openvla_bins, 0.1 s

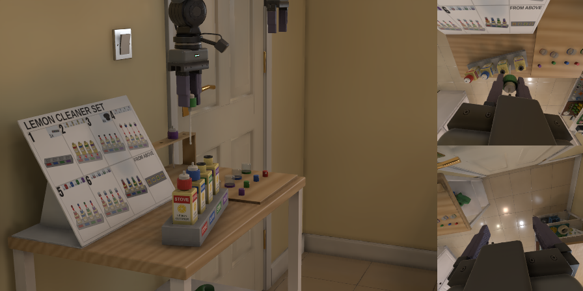R 205 -405 2334, 1 98 21, 43 -19 88, 94. L -69 -106 1593, 1 98 21, 59 -18 79, 30. Base. Camera 505, -1 -98 -21

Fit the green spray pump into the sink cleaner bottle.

128 128 128 128 128 128 255 133 134 118 128 118 126 35 128 128 128
